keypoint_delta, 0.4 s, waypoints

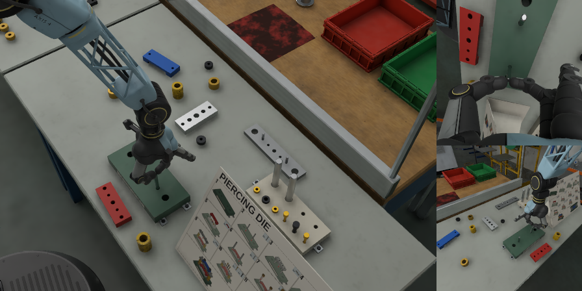R -166 1163 764, -4 100 -4, 68 5 73, 2, tips 0 -16 158, 30 108 170, 0 10 160, -30 108 170. Base. Camera 2118, 0 80 59, 100 0 0

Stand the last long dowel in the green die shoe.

R500504500503500503497500497t500505498i500500500m500492496r500500500
